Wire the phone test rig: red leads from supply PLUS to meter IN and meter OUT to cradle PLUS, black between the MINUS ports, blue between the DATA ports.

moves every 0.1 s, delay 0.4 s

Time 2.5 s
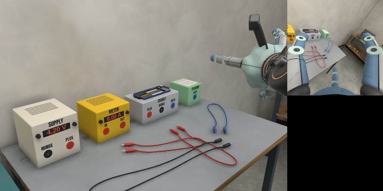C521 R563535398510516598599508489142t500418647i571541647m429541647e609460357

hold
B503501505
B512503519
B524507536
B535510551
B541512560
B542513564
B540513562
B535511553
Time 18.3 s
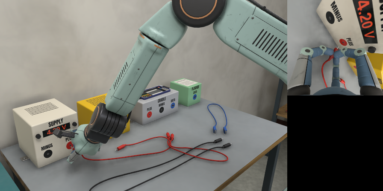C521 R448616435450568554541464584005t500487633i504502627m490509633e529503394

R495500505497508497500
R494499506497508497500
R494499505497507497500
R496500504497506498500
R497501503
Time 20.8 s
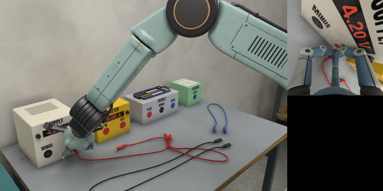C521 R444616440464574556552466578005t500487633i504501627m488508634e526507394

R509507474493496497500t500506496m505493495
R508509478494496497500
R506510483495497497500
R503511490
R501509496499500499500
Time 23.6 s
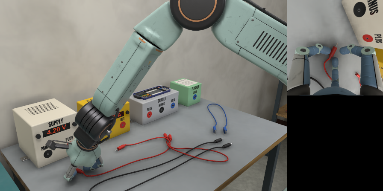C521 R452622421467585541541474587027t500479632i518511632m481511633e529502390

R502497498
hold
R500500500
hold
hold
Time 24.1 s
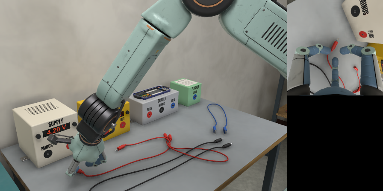C521 R455616417467585541541474587027t500479632i519511632m481511633e532497388

R501500501501495500500
R501499502501490501500
R502499503501486502500
R503499503501482501500
R503499503500479501500
R503499504500479500500
R503499503499482499500
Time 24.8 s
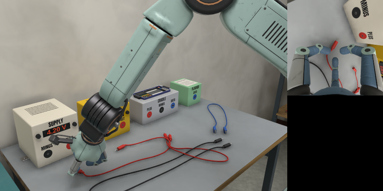C521 R455616417463584540535473590027t500479632i519511632m481511633e533496389

R502500503499485499500
R501501502500489499500
R501502501500492498500
R500502501500496499500
hold
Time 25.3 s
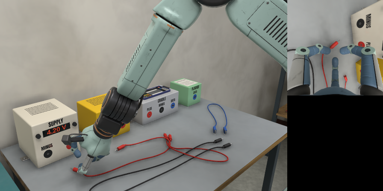C521 R457616419451584524502473596027t500479632i519511632m481511633e537493395

hold
hold
R494505502
R488510505
R485512506
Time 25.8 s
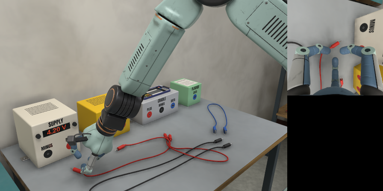C521 R457617419450585518489473596027t500479632i519511632m481511633e538493397

R485511505500499500500
R491510503
R496509501
R499507500
R500506500
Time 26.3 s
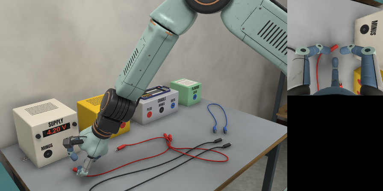C521 R453620421450585518489473596027t500479632i519511632m481511633e534497398

R500506500
R500505500
R500505500
Rt500499501m499499500
hold
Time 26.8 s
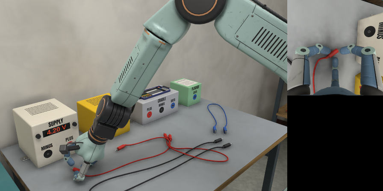C521 R451625421450585517488473596027t500479632i519511632m481511633e532502399

hold
R499503500t500504501i496498501m503497501
R499501500
Rt500504500i496497500
R499502501t500504500i495497500m504496500
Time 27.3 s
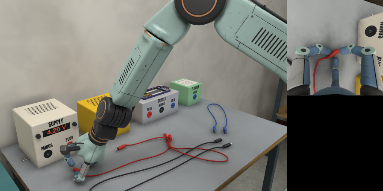C521 R451625421450585517489474596026t500479632i519511632m482512632e531502399

R499503500t500504500i495497500m504497500
R499504500m504497500
Rt500504500i500499500m500499500
Rt500500499i497498498m502498498
Rt500502498i495497497m505497496
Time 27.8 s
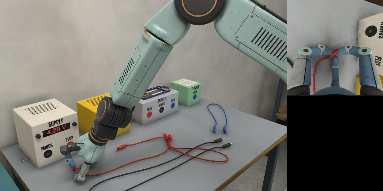C521 R451625421450585517488474596016t500484632i514508633m487509633e531502399

hold
Rm504497497
Ri498499500
Ri500500502m504496497
R499499500
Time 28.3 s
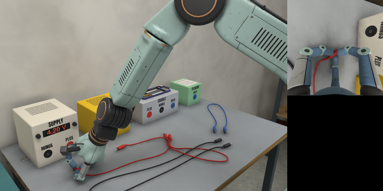C521 R451626422449584518488473596011t500486632i511507630m488508632e531502399

R499495500
R499491500t500502498m504495496
R500487500t500503498i499499500m504495496
R500485500
R500484500
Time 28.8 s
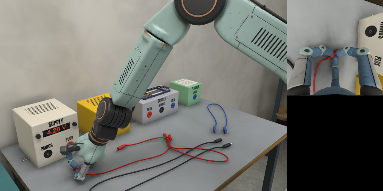C521 R451625421450585517488473596010t500486632i510506631m489508632e531502399

R500484500
R500485499
R500488500
R500493500
R499497500
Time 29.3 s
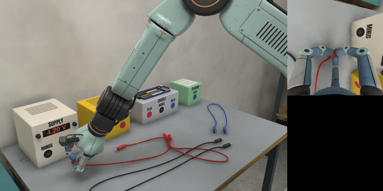C521 R450618422449584518489473596010t500486632i510506631m489507632e534497398

hold
R500499500
Ri500501501m504494496
hold
R500501501500501499500
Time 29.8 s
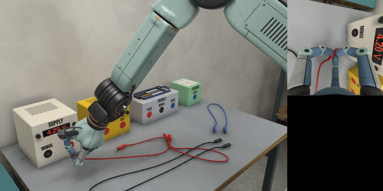C521 R450613421449584518489473596010t500486632i510505631m489507632e537494397

R502501503500503499500
R505501506501507498500
R506501509503511499500
R505501510505513500500
R504502511506514502500
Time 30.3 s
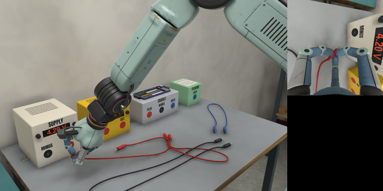C521 R451613422450585518489473596010t500486632i510506632m489507632e537494397

R502502511506514504500
R498503510506514507500
R496504510506513510500
R495504510505511511500t500504497i500499500m505494495
R493504509504508511500i501499500
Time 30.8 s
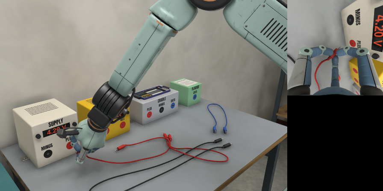C521 R453614427455582535510466594010t500486632i510506632m488507632e535495396

R491504510502505509500
R491505510501503505500
R494503507501502502500
hold
hold
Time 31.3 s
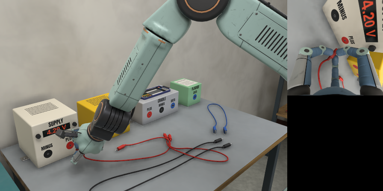C521 R450616433450570551535463586010t500486632i510506632m488507632e531500394

hold
hold
R497500502498502498500
R495499504495504496500
R494499505494505495500
R494499504494505495500
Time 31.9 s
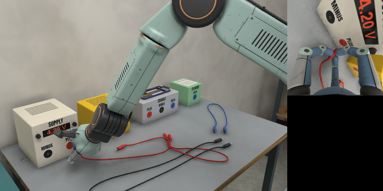C521 R448617436449568552538463585010t500486632i511506632m488507632e529503395

R496499502496503497500
hold
hold
Ri499501500
hold
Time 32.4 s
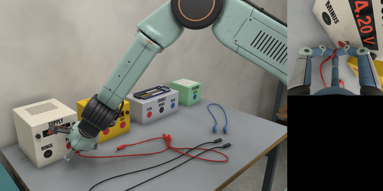C521 R446616438457575550541467585010t500486632i511506632m488507632e529504396

hold
R499501501
R499501503
R499502503
R499502503
R500503503
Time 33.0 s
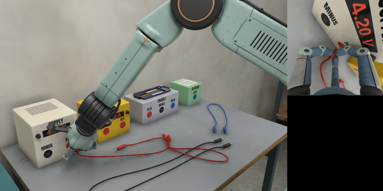C521 R446616438458576549542468585010t500486632i510507632m488507632e529504396

R500503503
R500502503
R499501502
R498500502t500505497i501500501m506494495
R497499502t500506496i500500501m507493494
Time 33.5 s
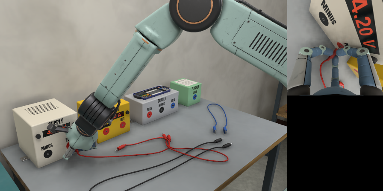C521 R445617439458576549542468585010t500486632i510506632m488507632e528505396

R496499502
R496499503
Rt500505496i503500502
hold
hold
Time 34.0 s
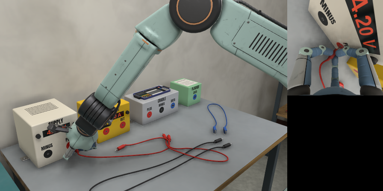C521 R445617440458576550542468585009t500486632i508505631m488506632e528506397

hold
hold
hold
R500500500
R502500498
R502500497502499501500
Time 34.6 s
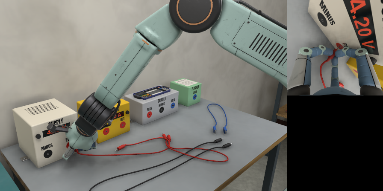C521 R445617440458576550542468585008t500485632i506505631m488506632e528506397

R502498497506498504500t500505497m505494495
R502498497507497506500i501500500m504495496
R501498498507498506500t500504498i501500500
R501499499504499504500
R500500499
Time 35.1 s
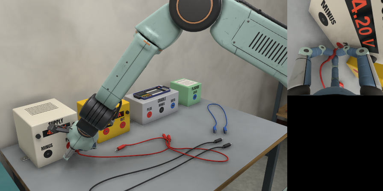C521 R446617439455572552542465584010t500485632i510506632m489506632e528505396

Rt500503498m503496497
Ri501501500m502497498
hold
Rt500502499i498500498
hold
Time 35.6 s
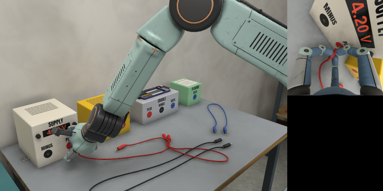C521 R446616438450566556542463583011t500486632i511506632m489506632e528505395

hold
R500502501
R500503502
R500503502
R500502501
hold
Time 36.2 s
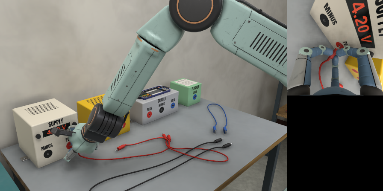C521 R446616438450566556542463583010t500485632i510506630m489507632e528505395

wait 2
R499500501
R498500502
hold
R499500501
R499500502
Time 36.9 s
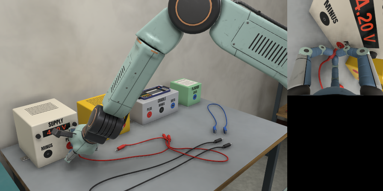C521 R446617439450566556542463583010t500485632i509506630m489507632e528506396

R499500502
R499500501
R498500501
R498500502
Rt500503498i499499500
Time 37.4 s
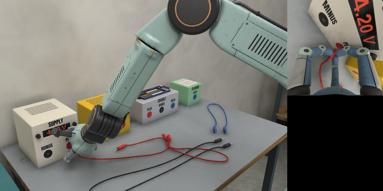C521 R445617440450566556542463583010t500485632i509506630m489507632e528506396

Rm503497498
R499500501t500504498i498499499m504496497
Rm505496497
Rt500505497i497498498m505496496
Ri497498498m506495496
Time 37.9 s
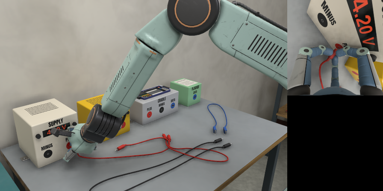C521 R445617440450566555542463583010t500485632i509505630m488506632e527507396

R499500501501500501500t500506496i496497497m508494494
R499500501504501503500t500510494i493496495m512492491
R499500501507502506500t500510493m513492490
R499500501509502508500i496497498m513491490
R498500501509501509500t500510493i498499501
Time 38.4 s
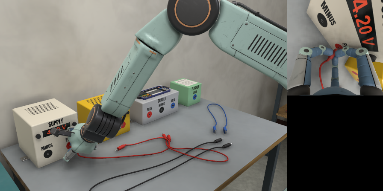C521 R444617440450566556542463583008t500486632i507504629m488506632e527507396

R498499501510500509500i499500502m513490489
R498499501510500509500
R497499502510500509500
R497499502509500508500
R497499503506500506500
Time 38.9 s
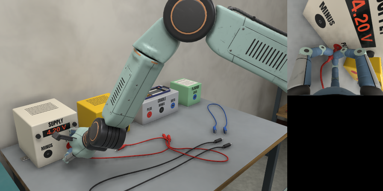C521 R444617441444553564548458577005t500486632i503502625m489507632e525510395

R497499503t500511492i498498499m513489488
R497499503
hold
hold
R499500501t500508494i498498499m510491491
